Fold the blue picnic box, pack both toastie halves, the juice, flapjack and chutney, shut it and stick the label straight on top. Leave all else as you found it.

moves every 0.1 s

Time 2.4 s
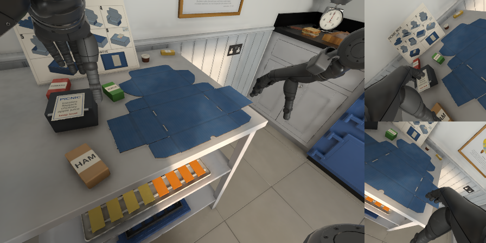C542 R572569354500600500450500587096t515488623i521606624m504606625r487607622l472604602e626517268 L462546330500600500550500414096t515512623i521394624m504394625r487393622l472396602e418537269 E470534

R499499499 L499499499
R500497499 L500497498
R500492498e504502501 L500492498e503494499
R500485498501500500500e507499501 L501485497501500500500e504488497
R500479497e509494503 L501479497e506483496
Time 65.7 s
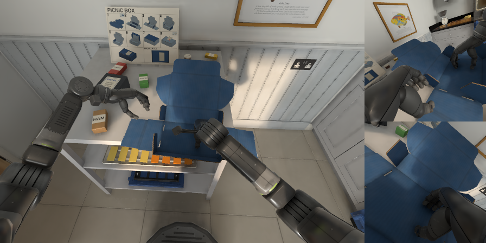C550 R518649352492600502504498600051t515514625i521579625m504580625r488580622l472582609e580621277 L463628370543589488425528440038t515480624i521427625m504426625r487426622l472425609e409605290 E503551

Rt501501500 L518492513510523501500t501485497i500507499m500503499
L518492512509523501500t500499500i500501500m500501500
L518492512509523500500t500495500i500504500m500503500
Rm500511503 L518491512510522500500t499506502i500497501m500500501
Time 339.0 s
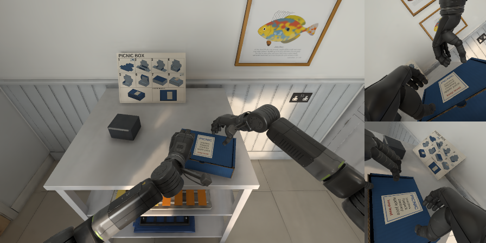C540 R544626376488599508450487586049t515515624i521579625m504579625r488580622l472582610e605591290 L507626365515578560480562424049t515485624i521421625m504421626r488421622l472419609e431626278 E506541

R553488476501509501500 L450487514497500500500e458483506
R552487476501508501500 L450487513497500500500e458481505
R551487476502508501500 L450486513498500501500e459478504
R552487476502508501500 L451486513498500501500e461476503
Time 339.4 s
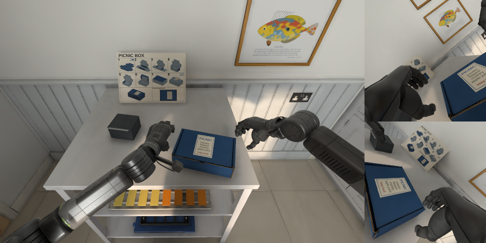C540 R562621369487598512459484590050t515514624i521579625m504579625r488580622l472582610e620588276 L490621370515580557480559422050t515486624i521421626m504421626r488420622l472418609e414618280 E506541

R541490481501507501500 L461489511498500500500
R522494489 L478493506
R505498497500501500500 L494498501
hold
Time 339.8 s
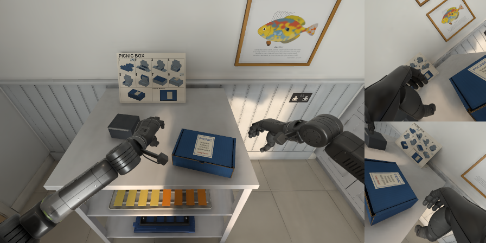C540 R573619364487598514465482592050t515514624i521579625m504579625r488580622l472582610e627585268 L480619373515581556479558421050t515486624i521421626m504421626r488420622l472418609e406613280 E506541

hold
hold
hold
L499499497
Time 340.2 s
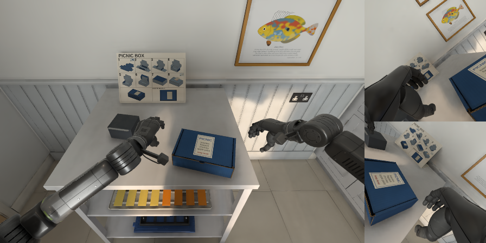C540 R573619364487598514465483592050t515514624i521579625m504579625r488580622l472582610e627585268 L480619373515581556480558421050t515486624i521421626m504421626r488420622l472418609e406613280 E506541

hold
L499499498
hold
hold
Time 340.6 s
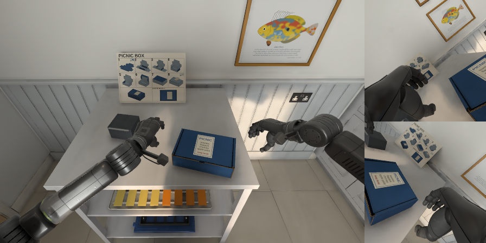C540 R573619364487598514465483592050t515514624i521579625m504579625r488580622l472582610e627585268 L480619372515581556480558421050t515486624i521421626m504421626r488420622l472418609e406613280 E506541

hold
hold
hold
hold
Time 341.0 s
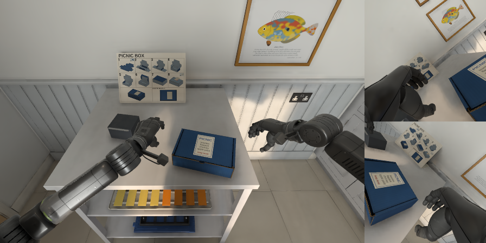C540 R573619364487598514465483592050t515514624i521579625m504579625r488580622l472582610e627585268 L480619372515581556480558421050t515486624i521421626m504421626r488420622l472418609e406613280 E506541

done
